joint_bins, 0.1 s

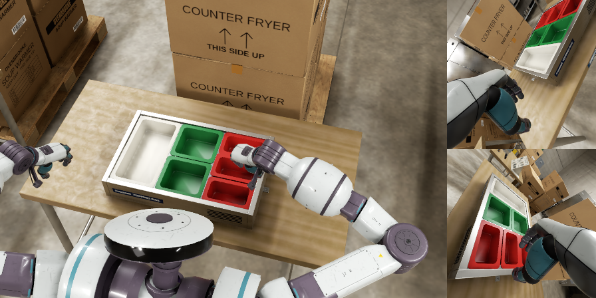R joints 115 54 -79 127 71 -64 7, 644 -92 233, 29 -14 -95, 45 89 1, 54, tips 21 21 153, 30 95 154, 6 95 154. L joints 76 121 -56 130 91 -35 -9, 472 563 224, 13 28 -95, -91 42 0, 54, tips 21 -21 153, 30 -95 154, 6 -95 154. Torso joints 437. Base. Camera -391 -318 1678, 59 18 -78, 28 -96 -2

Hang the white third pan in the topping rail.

done
